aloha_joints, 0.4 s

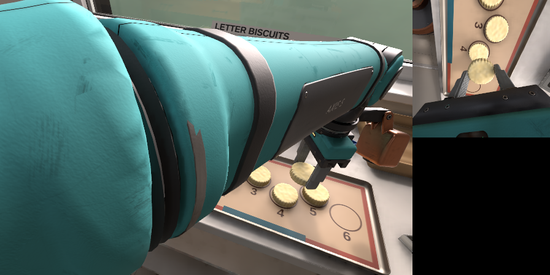R joints 29 -1 101 1 79 39, 575 -282 93, 0 1 -100, 93 38 0, 56. Camera 204 -164 448, 73 21 -65, 32 -95 4
[0.505, -0.013, 1.769, 0.010, 1.388, 0.677, 0.51]

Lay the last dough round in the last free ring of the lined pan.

[0.649, 0.060, 1.729, -0.003, 1.350, 0.564, 0.48]
